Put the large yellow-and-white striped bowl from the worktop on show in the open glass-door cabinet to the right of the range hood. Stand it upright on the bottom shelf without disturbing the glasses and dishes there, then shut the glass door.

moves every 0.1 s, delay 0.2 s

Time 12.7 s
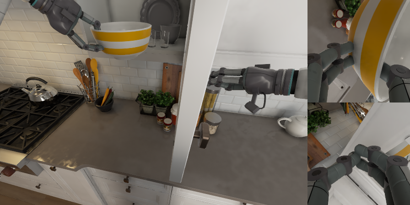C537 R546551348431531565436432464000t500494644i512502646m488502646e632596258 L454529374550570550551429549002t500506644i512486646m488488647e376557305

L500496497504500497500
hold
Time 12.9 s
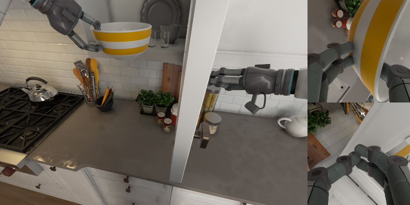C537 R546551347431531565436432464000t500494644i512502646m488502646e632596258 L454529374550571550550429549002t500506644i512486646m488488647e376557305

hold
L501493505502498497500
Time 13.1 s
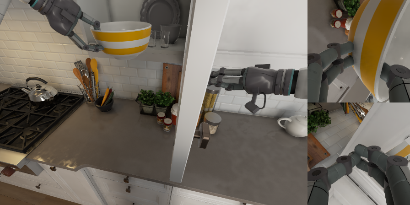C537 R546551347431531565436432464000t500494644i512502646m488502646e632596258 L454529374551569551550428548002t500506644i512486646m488488647e376557304

L502490515502494497500
L502487527502491498500
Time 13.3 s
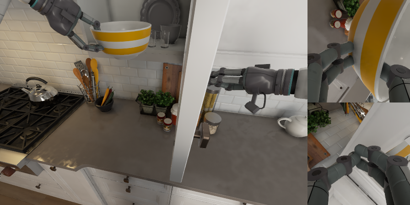C537 R546551348431531565436432464000t500494644i512502646m488502646e632596258 L454529374551569551549428548002t500506644i512486646m488488647e376557304

L501485536502488498500
L499486543502486498500
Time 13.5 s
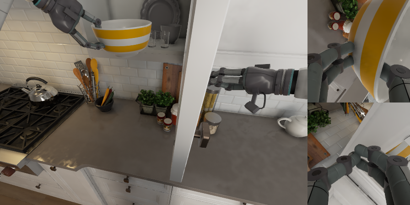C537 R546551348431531565436432464000t500494644i512502646m488502646e632596258 L455527379549569554546427551002t500506645i512487646m488488647e377557306

L497488546502485498500
L495491548502486499500
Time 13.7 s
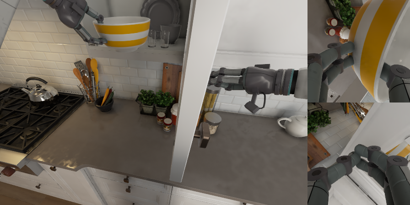C537 R546551348431531565436432464000t500494644i512502646m488502646e632596258 L454525387544569557542428555002t500506645i512487646m488488647e381554310

L494493549502487498500
L497496550503489498500
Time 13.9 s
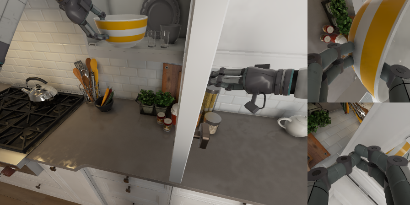C537 R546551348431531565436432464000t500494644i512502646m488502646e632596258 L453524397538570561536428560002t500506645i512487646m488488647e386552313

L500497549504491498500
L504498550504492498500
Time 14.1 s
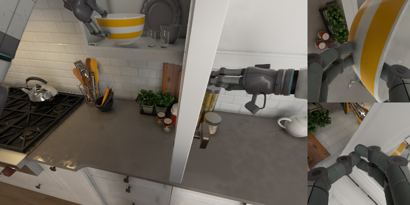C537 R546551347431531565436432464000t500494644i512502646m488502646e632596258 L452524408533570563531429563002t500506645i512486646m488488647e391549317

L506499549505493497500
L506501543506495497500
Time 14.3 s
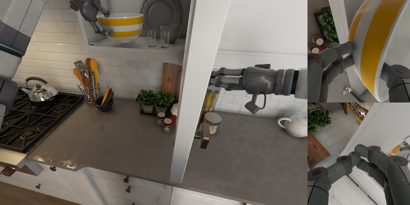C537 R546551347431531565436432464000t500494644i512502646m488502646e632596258 L452524419529570566527428564002t500506645i512487646m488488647e397547320

L505504537505496498500
L503505523503497499500
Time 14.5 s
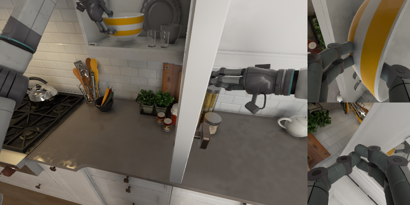C537 R546551347431531565436432464000t500494644i512502646m488502646e632596257 L453525430527568568523427565002t500506645i512487646m488489647e403544322

L502505512501499499500
L501503504501500500500
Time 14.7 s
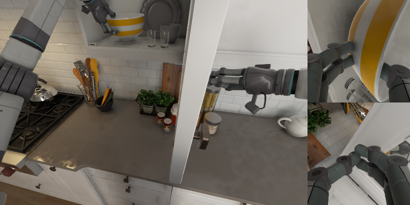C537 R546551347431531565436432464000t500494644i512502646m488502646e632596257 L453527437526568569521427565002t500506645i512486646m488489647e408542324

L501501501500500500500
L501499499500500500500
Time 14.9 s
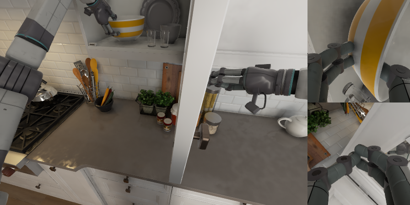C537 R546551347431531565436432464000t500494644i512502646m488502646e632596257 L453529439525569568521428566002t500506645i512486646m488489647e411541325

L502499499501500500500
L502498498502500501500
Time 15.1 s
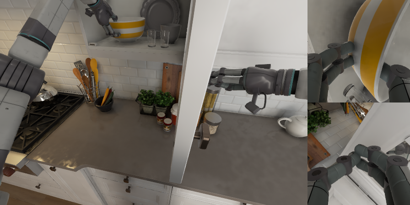C537 R546551347431531565436432464000t500494644i512502646m488502646e632596257 L454530440525571566521429568002t500506645i512487646m488488647e413540326

hold
hold
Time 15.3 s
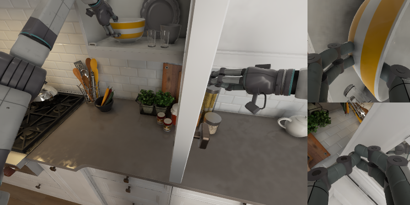C537 R546551347431531565436432464000t500494644i512502646m488502646e632596257 L454530440524571566522430568002t500506645i512487646m488489647e414540326

R496499498 L499498498500500500500t500484491i500515493m500519491
R493499499500499500500 Lt500494497i500505498m500507497
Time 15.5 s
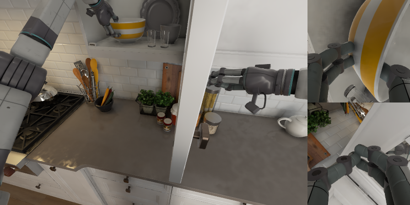C537 R546551347431531565436432464000t500494644i512502646m488502646e632596257 L454531440523572566522430568002t500506645i512487646m488489647e415539326

R491498499 L500496497502500499500t500501500i500499500m500499500
R491498500 L500496497t500501500i500498500m500498500
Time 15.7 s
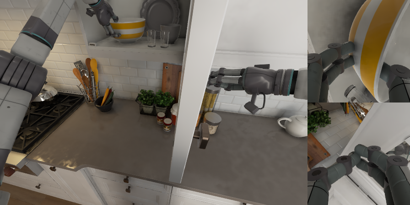C537 R545551347430531565436432464000t500494644i512502646m488502646e632596258 L454531440523573565523431569002t500507645i512487645m488489647e415539326

R487498500 L499494496504500499500t500501500i500498500m500498500
R483499500501499500500 L499492495504499499500t500502500i500498500m500498500
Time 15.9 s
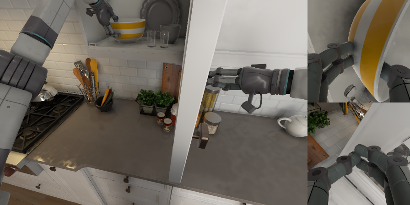C537 R543551348430531564436432463000t500494644i512502646m488502646e631596259 L454530440524572566522430568005t500508645i512486646m488487647e415539326

R482499500 L499489494505499499500t500507499i500494500m500496499
R484499501500499500500 L499486493506500499500t500516500i500488501m500490499
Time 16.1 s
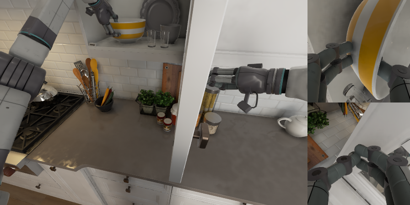C537 R541551348430531564436432463000t500494644i512502646m488502646e630596261 L454529440524570567522429566008t500509645i512484646m488485648e414539326

R485498500500499499500 L498484490507500498500t500523499i500484501m500485499
R486498500 L497484488508500498500t500522500i500482501m500483500
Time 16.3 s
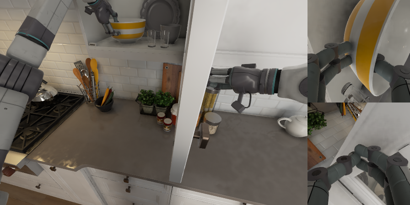C537 R537551348429531564437433462000t500494644i512502646m488502646e629596263 L454527439524567570521426564014t500513645i512481646m488483647e412540326

R485499501501499499500 L495487485509500497500t500518500i500481500m500483500
R484499501 L492491482509500497500t500515501i500480500m500483500
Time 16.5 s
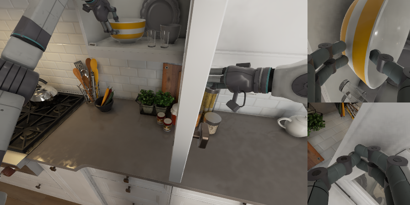C537 R534551349429532563436433462000t500494644i512502646m488502646e627596266 L453524438525563573520423560038t500528645i512472647m488474647e409541325

R480499503500500499500 L486505477508500497500t500513501i500484500m500485500
R474499505500500498500 L481519474508501498500t500509500i500491500
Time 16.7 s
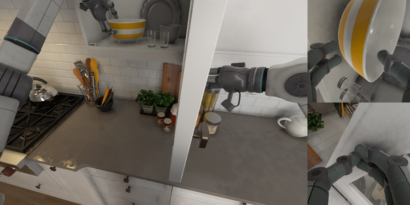C537 R531551349429532563436434461000t500494644i512502646m488502646e626595268 L452521435526558577518419555059t500538645i512461647m488465647e405544324

R467499508500500497500 L472530474506501499500i500498500
R464499511500501496500 L465531475504501499500i500502500
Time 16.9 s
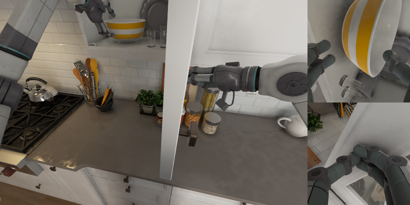C537 R527551350429532563436434461000t500494644i512501645m488502646e624595270 L449523430527553581517415550076t500546646i512450647m488455647e397548321

R464499513500502496500 L459528476502501499500
R465499515501502497500 L455523477501501499500
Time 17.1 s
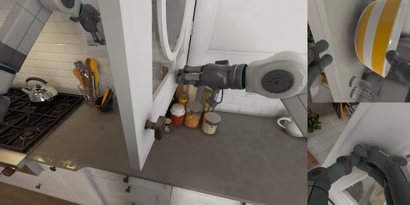C537 R520551352430534563434435461000t500494644i512501645m488502645e621593275 L444529425527549583517413546081t500549646i512449647m488453647e388555316

R468499516501502497500 L453516479
R470498517501503497500 L453510480500500500500
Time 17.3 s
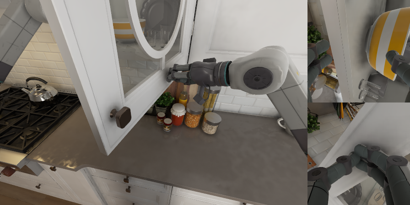C537 R513551355432536564432437462000t500494644i512502646m488501645e617591281 L435535421528548583516412545080t500549645i512451647m488452647e380560308

R473498520502504497500 L452506482500499500500
R474498523502504497500 L449504484
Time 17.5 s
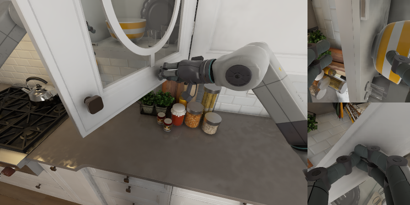C537 R507551359433537565430439463000t500494644i512502646m488502646e612589286 L426539417528547583516412545080t500549645i512451647m488452647e373562300

R475498525502504497500 L447502488499498499500
R476498526502505497500 L448500490499498499500
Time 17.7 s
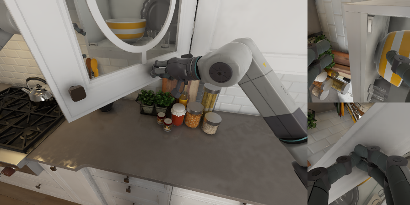C537 R501551364436537567428441464000t500494644i512502646m488502646e607587290 L415540413528547584516412545080t500549645i512451647m488452647e368562293

R477499528502505497500 L452499492499498499500
R479499529503505497500 L458499493499498500500
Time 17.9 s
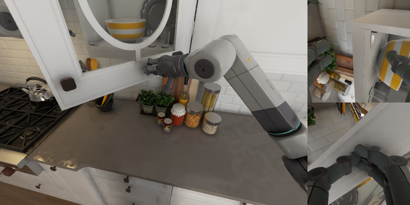C537 R496551369439538569425443465000t500494644i512502646m488501645e601584294 L404541411527548584514412545080t500549645i512451647m488452647e364561287

R482499529503505497500 L469499495500498500500
R486498528503505498500 L480498495
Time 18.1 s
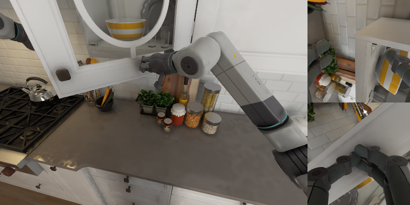C537 R492551374441538571424445467000t500494644i512502646m488501645e596582298 L397541410526548584514412546080t500549645i512451647m488452647e361560282

R488498527503505498500 L492498496500499500500
R490498526503505498500 L499497497
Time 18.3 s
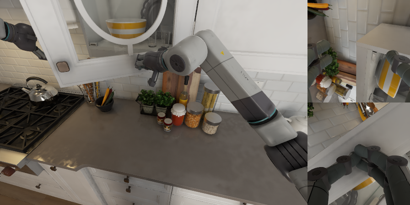C537 R487551382446538575421448469000t500494644i512502646m488502646e591579300 L389541409525548584513412546080t500549645i512451647m488452647e361559279

R493498525503505498500
R494499524503505498500
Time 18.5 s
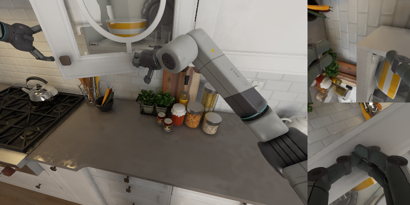C537 R485551388449537577419449471000t500494644i512502646m488502646e587577301 L387541409525548584512412546080t500549645i512451647m488452647e360558278

R495499524502505498500
R496498522502504498500
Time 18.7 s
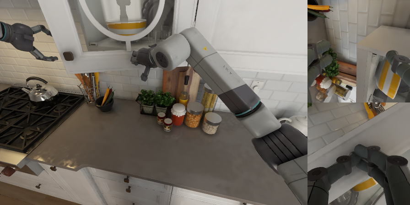C537 R483551394452537580417451473000t500494644i512502646m488502646e583575303 L387541409524548584512412547080t500549645i512451647m488452647e360558278

R498497521503504498500
R499498519503504498500
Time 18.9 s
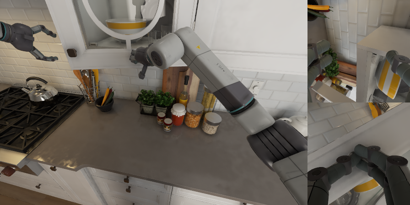C537 R482551399455537582416453475000t500494644i512502646m488502645e579573304 L387541409524548584512412547080t500549645i512451647m488452647e360558278

R500499518502504499500
R501498516502504499500
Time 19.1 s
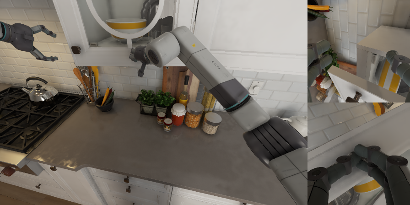C537 R481551403458536584414455476000t500494644i512502646m488502646e576571305 L387541409524548584512412547080t500549645i512451647m488452647e360558278

R501498515502503499500
R501498513502503499500
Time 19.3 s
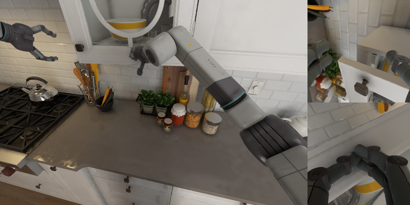C537 R481551408461535585413456478000t500494644i512502646m488502646e574570305 L387541409524548584512412547080t500549645i512451647m488452647e360558278

R502499512502502499500
R502498510502502499500
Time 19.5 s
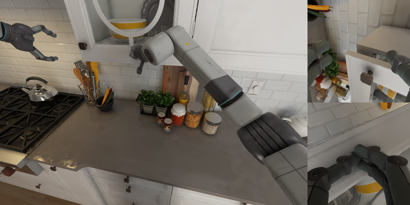C537 R481551411463534586412457479000t500494644i512502646m488502646e571569305 L387541409524548584512412547080t500549645i512451647m488452647e360558278

R503498508501502499500
R502498507501502499500
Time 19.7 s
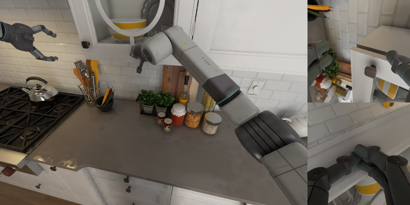C537 R481551414464533587412458480000t500494644i512502646m488502646e570567306 L387541409524548584512412547080t500549645i512451647m488452647e360558278

R503499506
R504499507501501500500 L501498499
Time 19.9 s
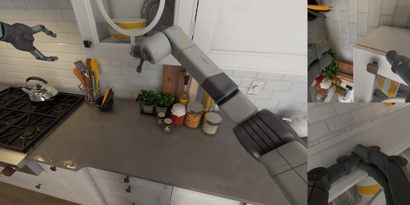C537 R481551415466533588411458481000t500494644i512502646m488502645e568566306 L387541409524548584512412547080t500549645i512451647m488452647e360558278

hold
hold
